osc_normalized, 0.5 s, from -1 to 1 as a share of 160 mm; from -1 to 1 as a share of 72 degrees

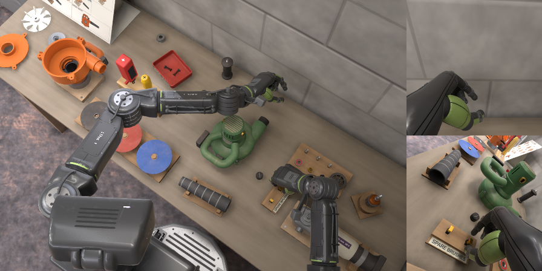R 459 -205 45, -1 -1 -100, 10 100 -1, 12, tips 15 28 124, 15 66 125, 7 44 74, -10 40 66, -22 39 60. L 693 -62 184, 32 -61 -73, -95 -23 -23, 12, tips 15 -28 125, 15 -65 125, 7 -44 74, -10 -41 66, -21 -39 59. Base. Camera 93 -218 1363, 27 23 -93, 54 -84 -5

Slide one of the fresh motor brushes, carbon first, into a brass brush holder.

[0.001, -0.003, -0.028, 0.000, 0.000, 0.000, 0.87, -0.008, 0.030, 0.002, 0.001, -0.033, -0.002, 0.000, 0.000, 0.000, 0.000, 0.000, 0.000, 0.000, 0.000, 0.000, 0.000, 0.000, 0.000, 0.000, 0.000, 0.000, 0.75, 0.000, 0.000, 0.000, 0.000, 0.000, 0.000, 0.000, 0.000, 0.000, 0.000, 0.000, 0.000, 0.000, 0.000, 0.000, 0.000, 0.000, 0.000]
